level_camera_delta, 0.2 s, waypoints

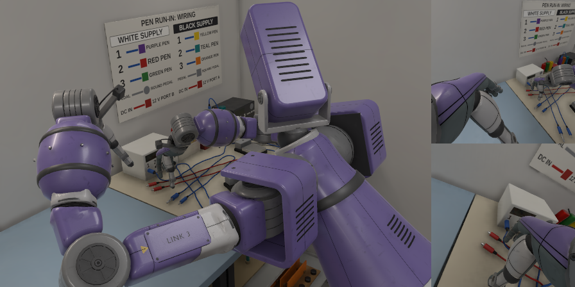R -188 618 1156, -5 99 -9, -53 5 85, 49, tips 15 4 125, 15 91 125, 6 44 74, -10 40 65. L -246 379 839, 37 87 33, 67 0 -74, 96, tips 15 12 123, 21 -106 124, 4 -106 125, -13 -107 122. Base. Camera 1456, -2 40 92, 100 5 0

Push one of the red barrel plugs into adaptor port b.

R479502479480511495499t500500500i501498501m500500500r500500500 L500500500499500500500 B500500500
